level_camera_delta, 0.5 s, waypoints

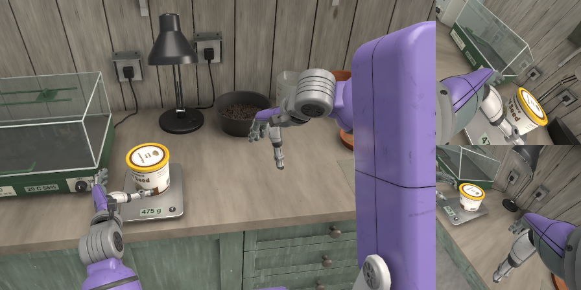R 101 499 643, -3 100 -1, -45 -1 89, 96, tips 15 -11 123, 21 104 125, 4 104 126, -12 105 122. L -242 600 654, 48 21 85, 87 1 -49, 96, tips 15 28 113, 21 -122 114, 4 -122 115, -12 -122 111. Camera 707, -1 60 80, 100 2 0

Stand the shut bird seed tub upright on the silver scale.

R499500500499500500500t500500500i500499501m500500500r500500500 L483475469499500500500t500500500i500500500m500500500r500500500
